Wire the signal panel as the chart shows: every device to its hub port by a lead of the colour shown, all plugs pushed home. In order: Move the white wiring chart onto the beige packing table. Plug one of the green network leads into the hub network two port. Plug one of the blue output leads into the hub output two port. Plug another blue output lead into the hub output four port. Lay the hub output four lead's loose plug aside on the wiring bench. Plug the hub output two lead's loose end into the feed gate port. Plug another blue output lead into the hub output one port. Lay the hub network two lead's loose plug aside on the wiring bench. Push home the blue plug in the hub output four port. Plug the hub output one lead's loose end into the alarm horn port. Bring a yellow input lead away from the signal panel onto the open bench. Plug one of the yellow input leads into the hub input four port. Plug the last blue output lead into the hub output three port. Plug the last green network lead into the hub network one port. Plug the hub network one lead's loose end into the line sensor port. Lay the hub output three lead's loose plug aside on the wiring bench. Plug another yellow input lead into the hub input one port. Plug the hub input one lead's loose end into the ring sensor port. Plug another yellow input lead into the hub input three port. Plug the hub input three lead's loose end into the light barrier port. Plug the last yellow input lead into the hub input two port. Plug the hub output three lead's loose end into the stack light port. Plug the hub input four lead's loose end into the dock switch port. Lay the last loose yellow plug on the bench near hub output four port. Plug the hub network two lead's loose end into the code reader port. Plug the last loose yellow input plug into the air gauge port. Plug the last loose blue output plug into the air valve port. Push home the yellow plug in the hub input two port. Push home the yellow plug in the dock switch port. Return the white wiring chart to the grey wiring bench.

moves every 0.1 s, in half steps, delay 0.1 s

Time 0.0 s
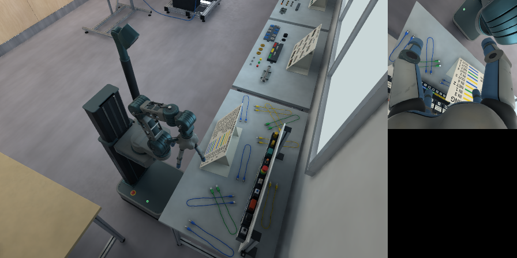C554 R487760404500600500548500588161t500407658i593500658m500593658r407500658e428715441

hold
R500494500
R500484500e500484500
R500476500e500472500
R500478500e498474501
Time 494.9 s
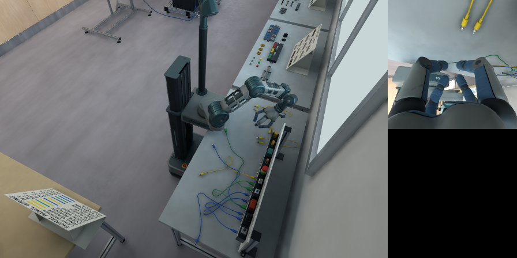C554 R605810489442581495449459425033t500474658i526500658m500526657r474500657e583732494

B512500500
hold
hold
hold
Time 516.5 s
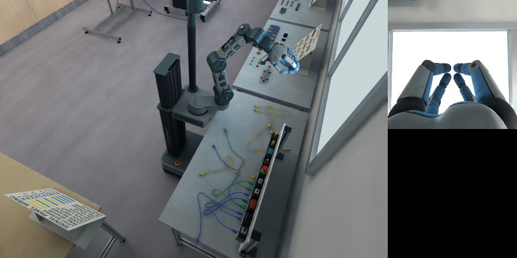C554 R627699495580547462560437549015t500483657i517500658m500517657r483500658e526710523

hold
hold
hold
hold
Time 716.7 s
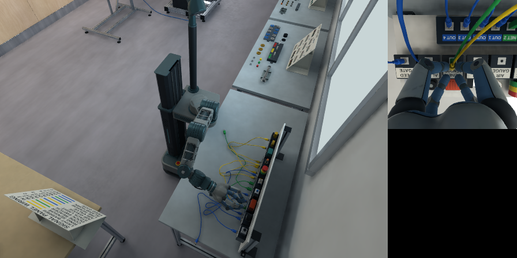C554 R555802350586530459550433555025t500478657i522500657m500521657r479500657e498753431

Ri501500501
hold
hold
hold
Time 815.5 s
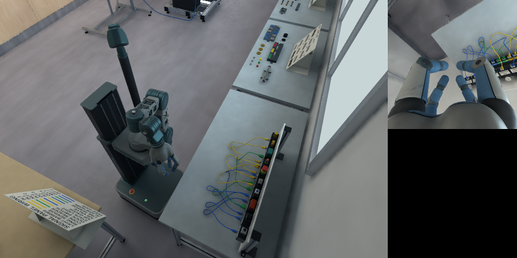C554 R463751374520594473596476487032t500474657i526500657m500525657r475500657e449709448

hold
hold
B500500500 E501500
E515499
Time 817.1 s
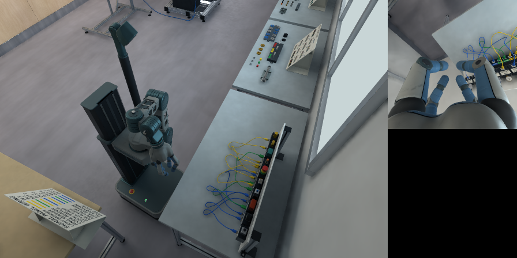C554 R463751374520594472596476486032t500474657i526500657m500525657r475500657e449709448

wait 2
E498500
E485501
E461502
E431504
E402506
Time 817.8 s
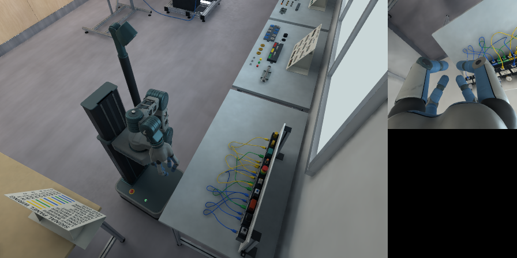C554 R463751374520594472596476486032t500474657i526500657m500525657r475500657e449709448

E376507
E356508
E343508
E338509
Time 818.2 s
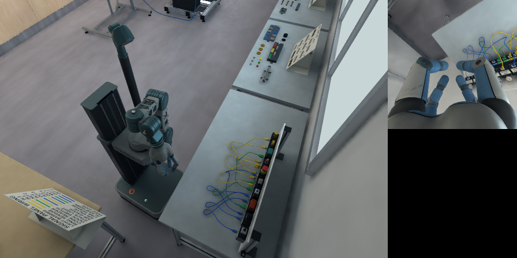C554 R463751374520594472596476486032t500474657i526500657m500525657r475500657e449709448

E342509
E353508
E371507
E396506
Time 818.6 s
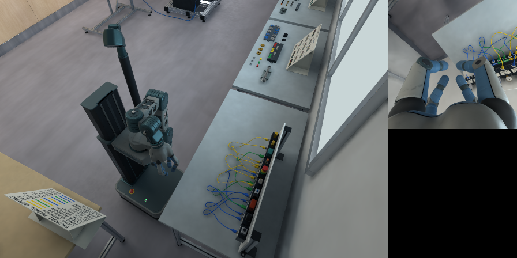C554 R463751374520594472596476486032t500474657i526500657m500525657r475500657e449709448

E426504
E458502
hold
hold
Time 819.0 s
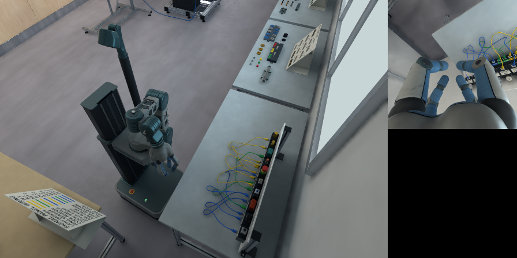C554 R463751374520594472596476486032t500474657i526500657m500525657r475500657e449709448

hold
hold
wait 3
R498500496
R491500486500502500500
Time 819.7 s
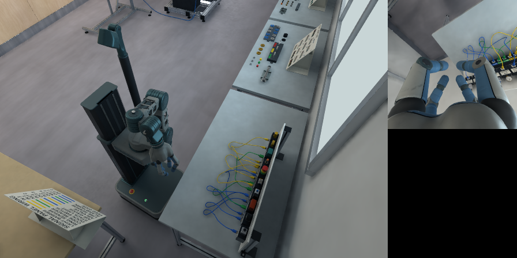C554 R463751374520594472596476486032t500474657i526500657m500525657r475500657e449709448

R484498474498504501500
R477498460499506503500
R468496449499510503500
R458496438499512503500
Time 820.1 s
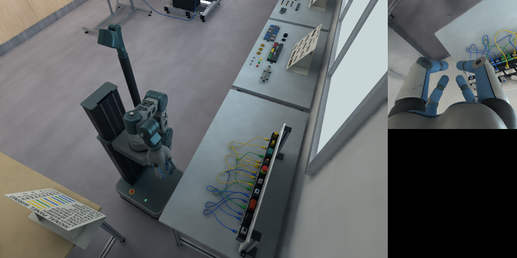C554 R460751369518594472596477484032t500474657i526500657m500525657r475500657e448708444

R448496429497514503500
R437494421497514503500
R424494416497516503500e460500437
R410496409498518505500e454500438
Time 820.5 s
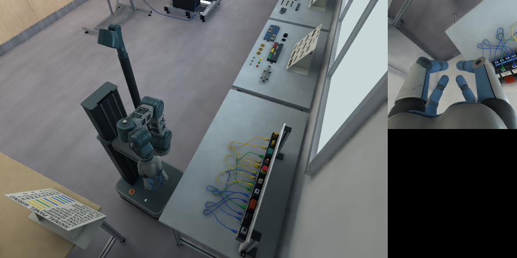C554 R450750354513594470594479475032t500474657i526500657m500525657r475500657e443708432

R396496409500520504500e448502436
R390496414500522504500e444500431
R377496416500524504500e439502434
R366498421500524504500e432504434
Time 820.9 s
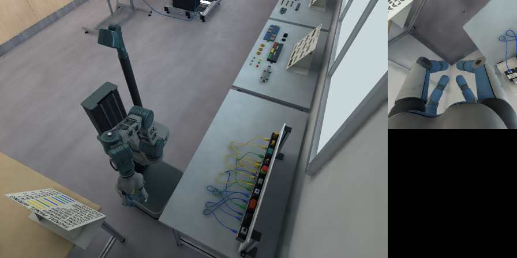C554 R428750335505595469590482461032t500474657i526500657m500525657r475500657e431708417

R358498431500524504500e425506438
R352500441502524504500e420506442
R346502452503526503500e415508449
R345506464503526503500e413510454
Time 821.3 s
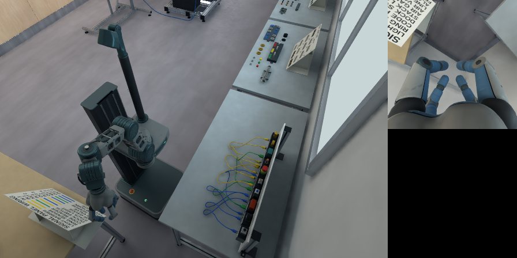C554 R398751320497596471583486446032t500474657i526500657m500525657r475500657e415709403

R346508476503524501500e412512461
R347508489504524500500e409510469
R351508503504524500500e410512478
R361512514504524498500e414514485
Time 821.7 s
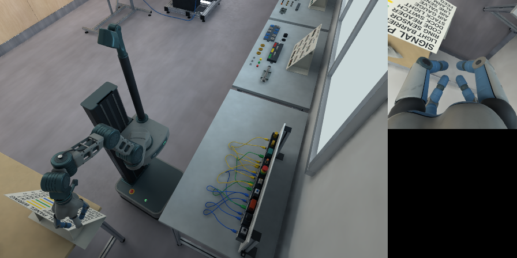C554 R365753315492597476571489431032t500474657i526500657m500525657r475500657e394712394

R371514522504524498500e417514492
R379514529505522496500e420514499
R391514535505520496500
R404514540502518495500
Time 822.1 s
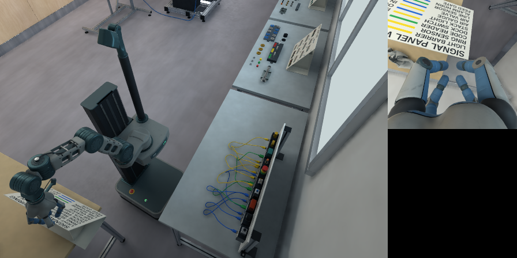C554 R337756319490598482558491419032t500474657i526500657m500525657r475500657e375715392

R417516540502516495500
R423516544502516495500
R437514540503514497500
R451512536503512497500
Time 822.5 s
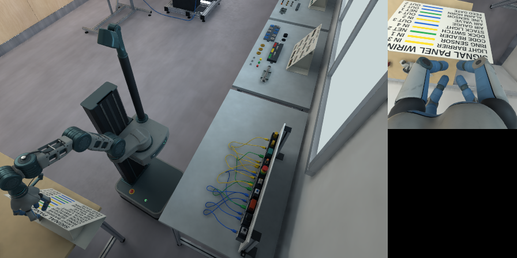C554 R318760328492599485547491412032t500474657i526500657m500525657r475500657e361718395

R458512533500510496500
R465510529500510496500
R476508524501508497500
R485506516
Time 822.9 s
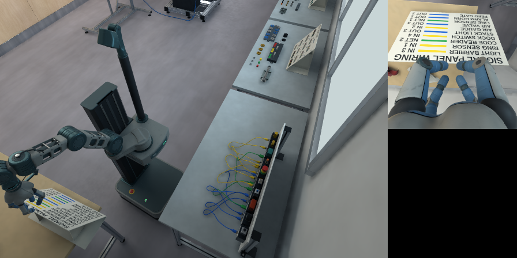C554 R309762335494599487539490409032t500474657i526500657m500525657r475500657e354720398

R492504510502502499500
hold
R500502500
hold
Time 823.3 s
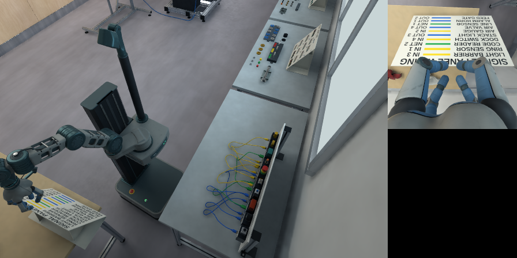C554 R306763338495599488537490408032t500474657i526500657m500525657r475500657e352720399

hold
R496510491502500499500t500496500i504500500m500504500r496500500
R491522480504500498500t500492500i508500500m500508500r492500500
R488536475507500497500i507500500
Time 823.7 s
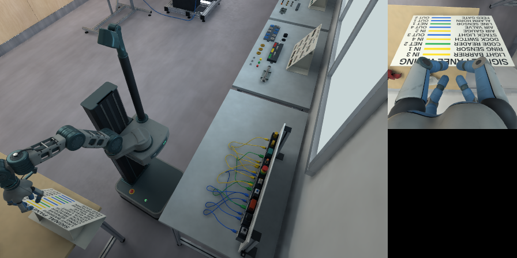C554 R306764337495599488537491408034t500474657i527500657m500526657r474500657e352721398

R488542479509500496500
R490550483511500495500
R491556486513500494500
R497554495509500496500
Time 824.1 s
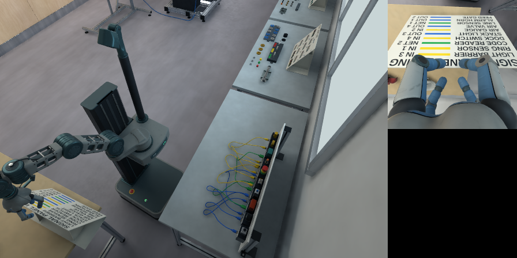C554 R304773333498600495537496407048t500466657i533500657m500533657r467500657e349727390

R503544505
R505534515501502502500e496486530
R505530515e497484528
R504526514500500500500e504484518
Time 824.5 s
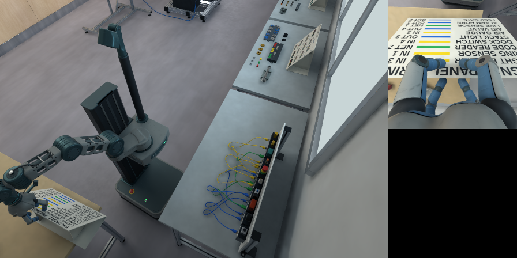C554 R304783333500600500536500407048t500466657i533500657m500533657r467500657e348728390

R509518509t500506500i494500500m500495500r505500500e506486513
R509506514t500512500i488500500m500489500r512500500e507484515
R508494523t500512500i488500500m500489500
R511486528t500503499i496500499m500496499r504500499
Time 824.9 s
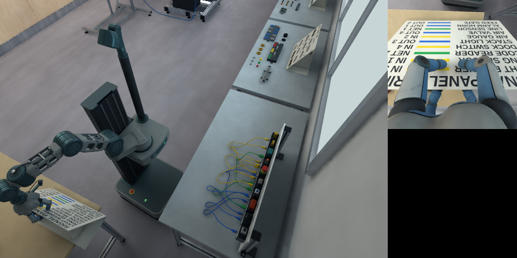C554 R305787336500600500536500407038t500472657i529500657m500529657r471500657e349724394

R515484533t500510494i483500491m500483491r517500491
R516482539t500519488i470500480m500469480r531500480
R518480544t500526483i462500471m500461471r539500471
R520480544t500517489i469500476m500470477r530500477
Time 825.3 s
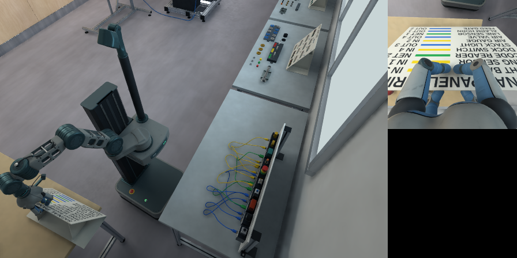C554 R308784343499600499536500407010t500486652i514500652m500514652r486500652e352719401

R518484540i471500478m500471478
R515488533t500515491m500472479
R511490528r527500479
R509492520
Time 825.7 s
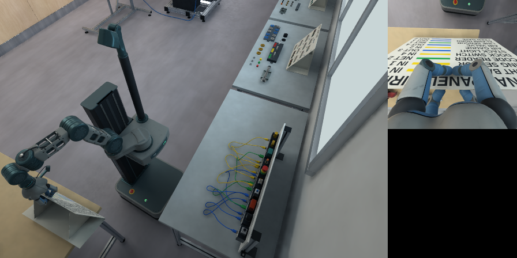C554 R312781352500600500536500407005t500488650i512500651m500511651r489500651e356714409

R506494513
hold
hold
hold
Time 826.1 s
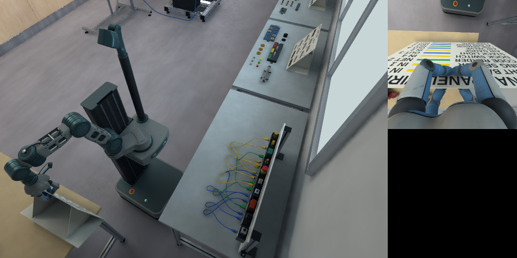C554 R313780355500600500536500407004t500488650i511500651m500511651r489500651e358713412

hold
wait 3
R500492500
R500484500
R501476502
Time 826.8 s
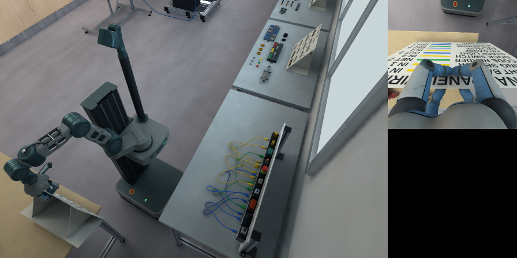C554 R313779355500600500536500407004t500488650i511500651m500511651r489500651e358713412

R502468504
R503458505
R503450505
R503450507e494502505
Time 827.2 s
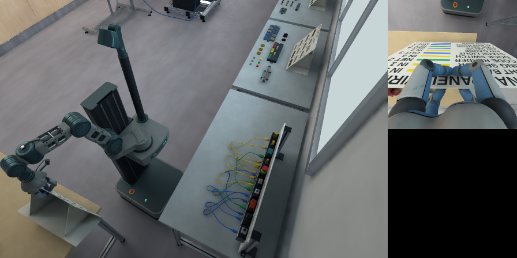C554 R313772355500600500536500407004t500488650i511500651m500511651r489500651e358713412

R504456509
R502472508
hold
R502498499
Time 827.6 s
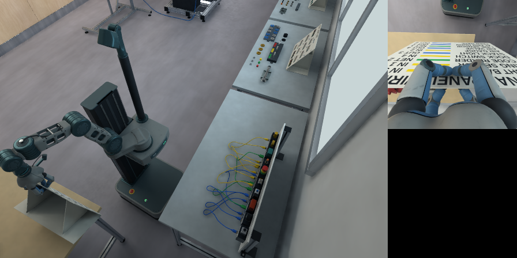C554 R314764357500600499536500407004t500488650i511500651m500511651r489500651e358713413

hold
hold
hold
R522496490
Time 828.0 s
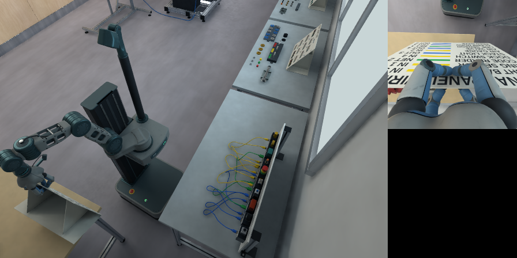C554 R314764357500600500536500407004t500488650i511500651m500511651r489500651e358713413

R546494476500498500500
R571490467500494500500
R583490464500490500500
R590488465500488500500
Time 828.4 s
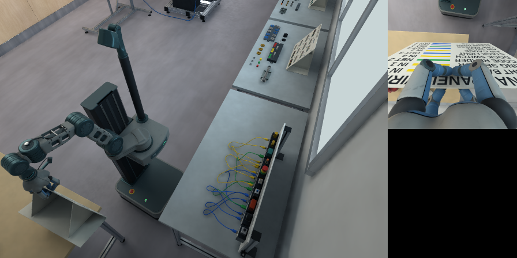C554 R325763351500600500539500408004t500488650i511500651m500511651r489500651e362712412

R595488467500486500500
R597490471500484500500
R597490475499482498500
R598488479499482498500e529496502
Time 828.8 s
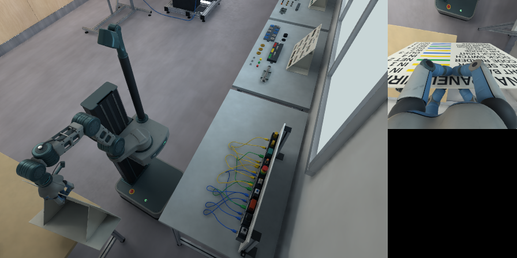C554 R345761345500600500549500413004t500488650i511500651m500511651r489500651e371710411

R600488483500482500500t500513492i473500479m501473479
R598488488500482500500
R599490490500480500500
R599490494500478500500
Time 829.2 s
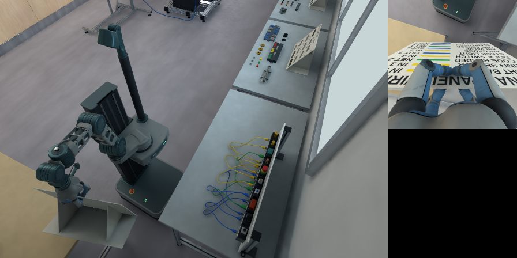C554 R366759341500600500560500420004t500488650i511500651m500511651r489500651e378709411

R598490499500478500500
R598490503499478498500
R600490507499478498500
R600490511500476500500
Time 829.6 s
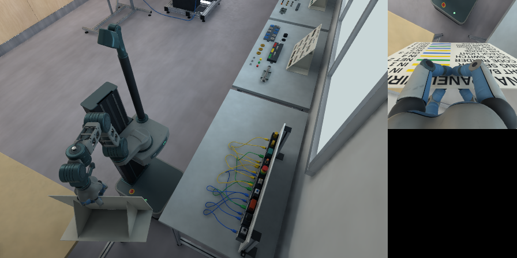C554 R388758341500600499573500431004t500488650i511500651m500511651r489500651e384709411

R599490514500476500500
R598492516500476500500
R598492521502476499500
R598492525502474499500e519500498
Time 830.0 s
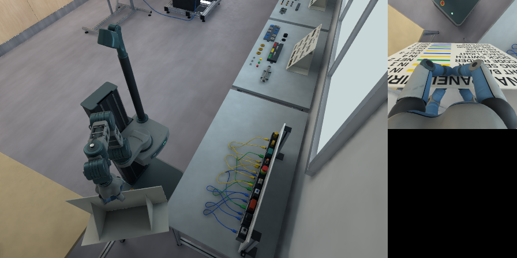C554 R409756344499600499584500445004t500488650i511500651m500511651r489500651e390708412

R595494529499474498500
R592494532499474498500
R594494536500474500500
R593496539500474500500
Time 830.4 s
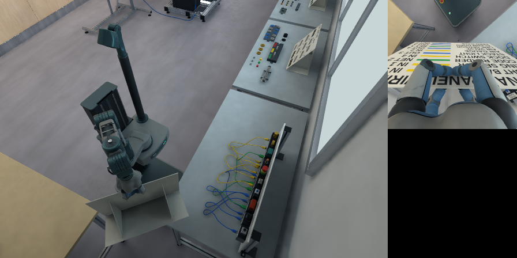C554 R429755350500600499593500462004t500488650i511500651m500511651r489500651e395708412

R590498542501474497500
R587496546501474497500
R589498549500474500500
R586498553500474500500
